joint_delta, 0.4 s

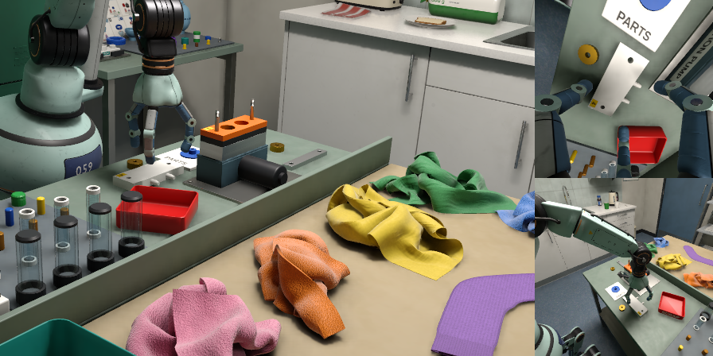R joints 33 18 97 7 55 -26, 407 -264 69, 1 -1 -100, 98 -18 1, 96, tips 0 -58 147, 48 28 147, -47 27 146. Torso joints 148. Base. Camera 1171 -1480 570, -37 86 -36, 91 42 6

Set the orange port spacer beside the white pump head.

R452483392483621568498t500503500i500500500m500500500 B500500500
